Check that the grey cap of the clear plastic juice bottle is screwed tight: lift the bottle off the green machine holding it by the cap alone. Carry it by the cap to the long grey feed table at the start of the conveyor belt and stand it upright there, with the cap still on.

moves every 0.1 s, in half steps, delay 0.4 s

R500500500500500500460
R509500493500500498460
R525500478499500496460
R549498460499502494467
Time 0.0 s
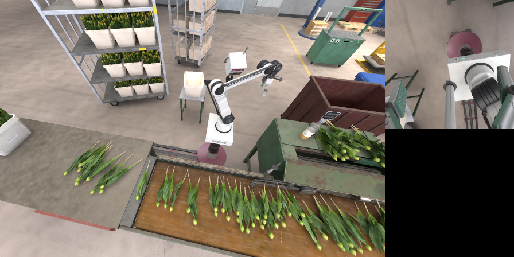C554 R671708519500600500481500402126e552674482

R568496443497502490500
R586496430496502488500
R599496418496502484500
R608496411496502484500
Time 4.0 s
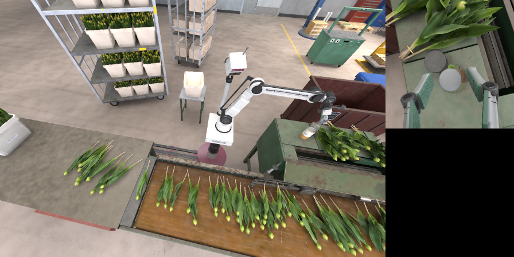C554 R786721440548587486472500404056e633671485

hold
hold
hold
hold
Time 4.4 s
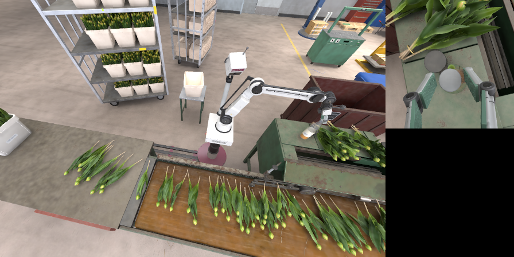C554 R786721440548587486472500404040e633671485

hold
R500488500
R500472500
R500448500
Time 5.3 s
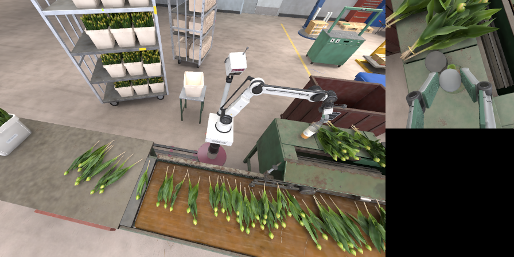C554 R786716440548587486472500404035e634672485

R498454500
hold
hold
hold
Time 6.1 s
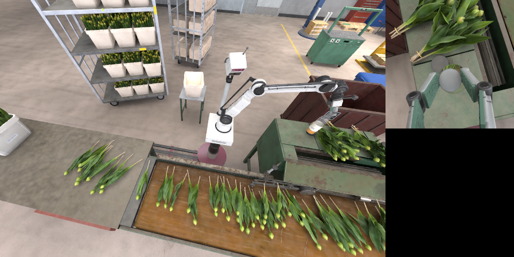C554 R786697440548587486472500404035e637673484

B498500497
B497500495
B497500493
B496500492
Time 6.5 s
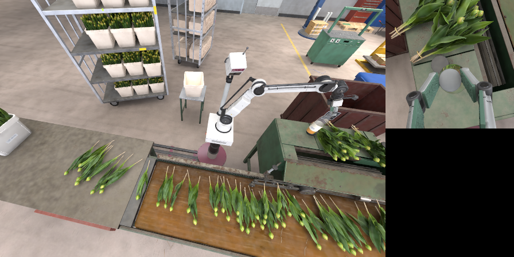C554 R786697440548587486472500404035e637673484

B496500491
B495500491
B494500490
B494500490
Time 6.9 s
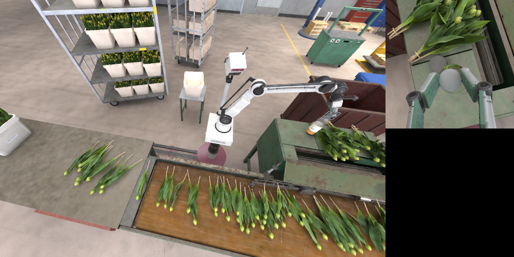C554 R784697437548587486470500405035e636673483

B494500489
B494499490
B494499490
B495500491
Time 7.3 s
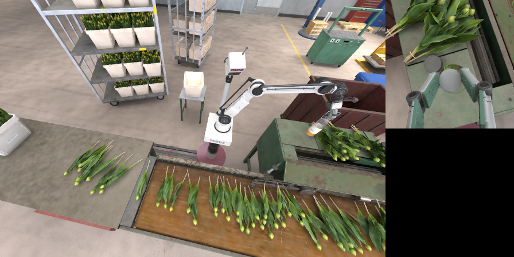C554 R781697433547587484468500405035e634673482

B496500492
R502500502498500500500 B496500494
B497500495
B498500496
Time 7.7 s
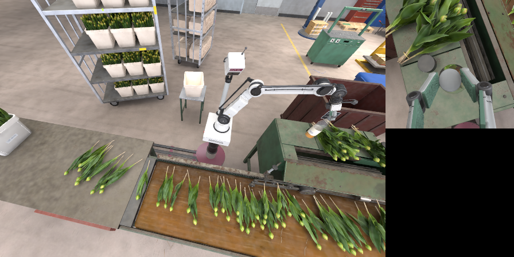C554 R775697427547587483465501406035e630673481

hold
B499500498
B497499496
B494499491
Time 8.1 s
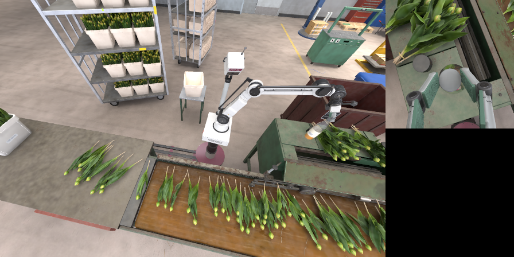C554 R773697424547587481463500407035e629673481

B491499486
B489499482
B486499478
B483498473
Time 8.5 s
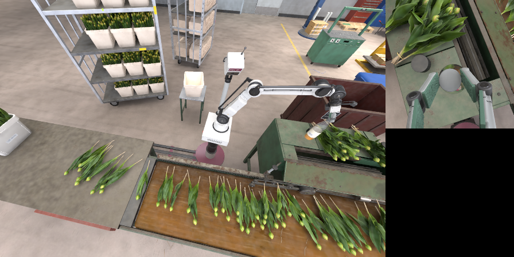C554 R772697423546587481463500407035e628673480

B479497468
B475496464
B472494460
B469493456
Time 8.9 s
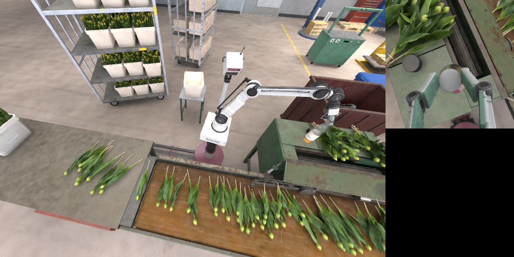C554 R764697414545587479458500409035e623673479

B465492452
B462489449
B458486445
B455484442
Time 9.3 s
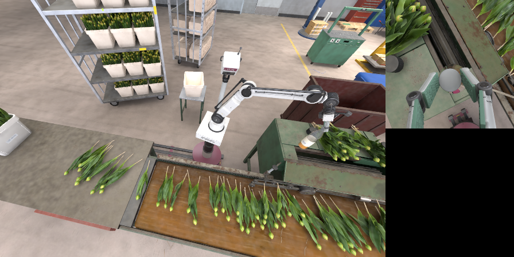C554 R745697398543587475449500414035e611673476

B452481439
B450477436
B447472433
B445468431
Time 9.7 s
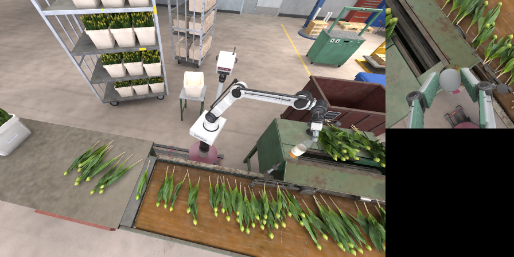C554 R712697376539587469437500422035e591673473

B444464430
B443459428
B443455426
B444450424
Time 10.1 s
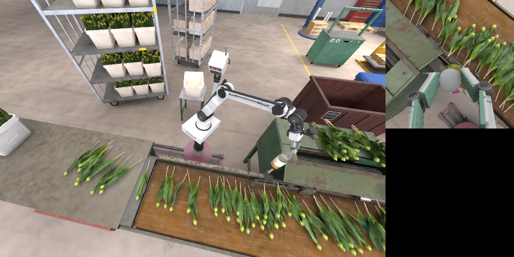C554 R664697353533587462424500435035e562673470

B446446423
B447442423
B450439422
B454435422
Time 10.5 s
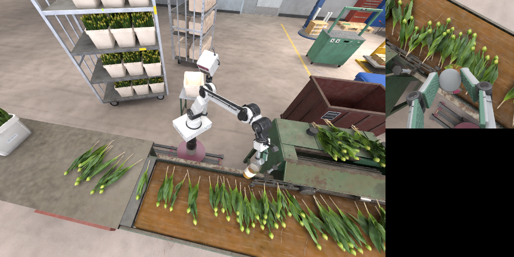C554 R592697332523587456411500454035e516673470

B458433422
B461431423
B466431423
B471430424
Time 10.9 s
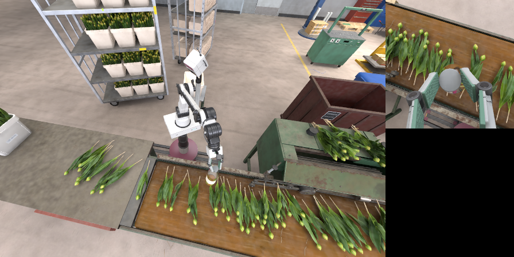C554 R517697322512587452403500475035e473673472

B475431425
B480432427
B485434429
B488437431
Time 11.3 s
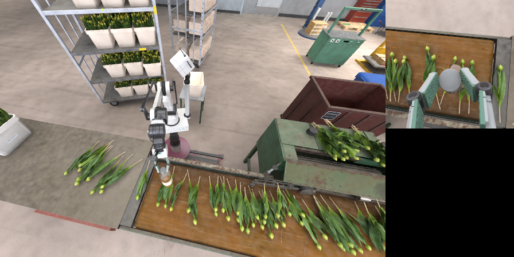C554 R440697321502587450400500497035e430673477

B491440433
B496443435
B499446438
B500450441
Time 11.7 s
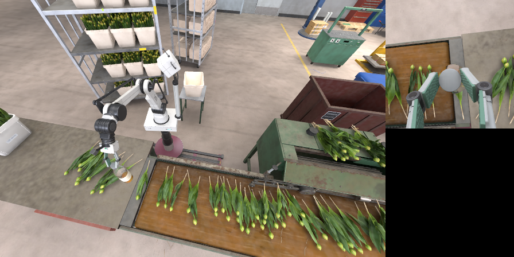C554 R368697329491587451402500518035e392673483

B502455444
B504459447
B505463451
B506467455
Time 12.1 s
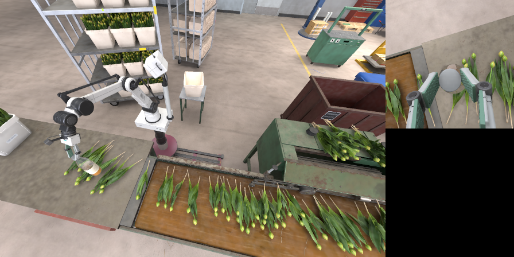C554 R315697342483587453406500534035e368673488

B507471459
B506475463
B506478467
B506482471
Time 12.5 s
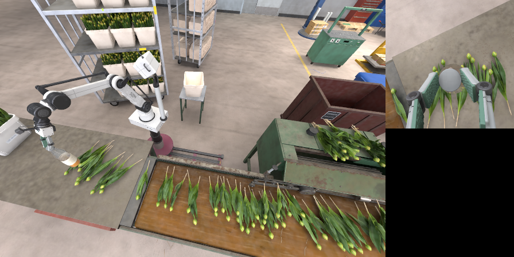C554 R269697358476587456412500548035e343673494

B505485476
B504488481
B503491485
B502494489
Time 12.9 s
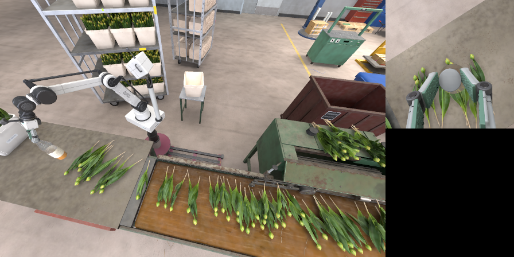C554 R236697374471587459419500558035e325673500

B502497494
hold
hold
hold
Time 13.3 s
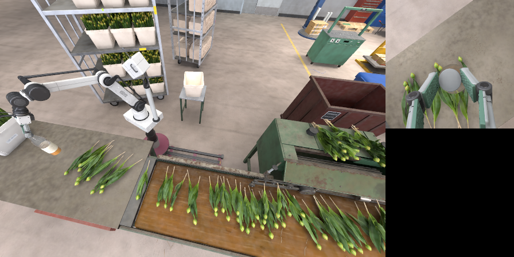C554 R223697381469587461422500562035e320673502

hold
hold
hold
hold
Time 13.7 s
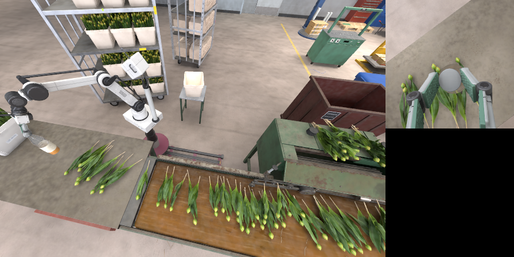C554 R221697382468587461422500563035e318673503

hold
R490510516500502500500
R480520531500504500500
R466536556500508500500
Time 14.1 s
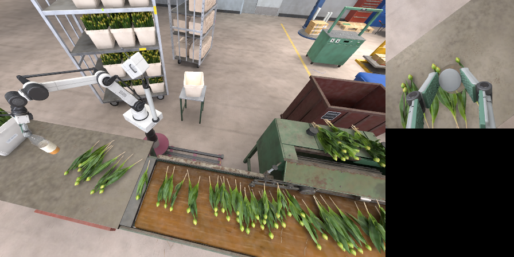C554 R221697382468587461422500563035e318673503

R456548571500512500500
R446560585500514500500
R441568594500514500500
R438576596502516500500
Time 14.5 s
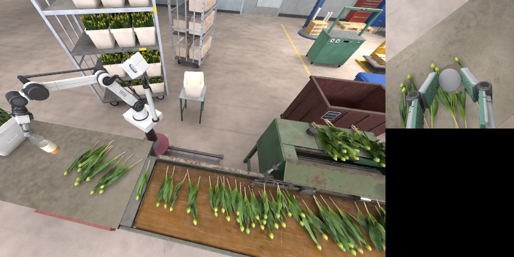C554 R220698384468587461423500563035e319673504

R440580598502516500500
R442584596502516500500
R443588592502514500500
R443592590502514500500
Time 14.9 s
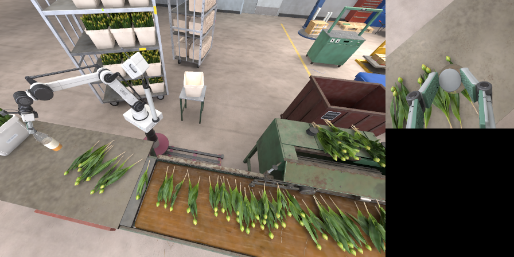C554 R210709398465586463428500569035e322670513

R446596587502514500500
R450600582500514500500
R453604578500514500500
R454610572500512500500
